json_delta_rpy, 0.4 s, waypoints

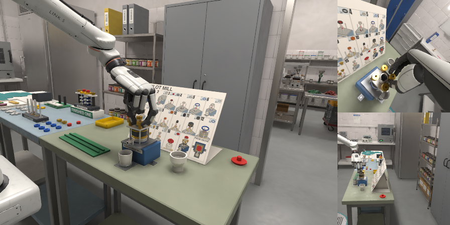R 498 -167 166, 0 0 -100, 29 -96 1, 19, tips 18 47 176, 35 86 177, 9 89 178, -13 59 80, -32 58 72. Base. Camera 3 -630 371, 80 55 -25, 57 -82 5

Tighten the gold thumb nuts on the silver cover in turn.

{"arm": {"position": {"x": -1.0, "y": -1.1, "z": 0.8}, "rotation": {"roll": 0.2, "pitch": 0.2, "yaw": 25.4}, "grip": 0.15, "thumb": {"thumb_x": 0.0, "thumb_y": -0.6, "thumb_z": -0.5}, "index": {"index_x": -0.2, "index_y": 0.9, "index_z": 0.0}, "middle": {"middle_x": -0.2, "middle_y": -0.5, "middle_z": -0.1}, "ring": {"ring_x": -0.1, "ring_y": 0.0, "ring_z": -0.1}, "little": {"little_x": 0.4, "little_y": -0.1, "little_z": 0.0}}}
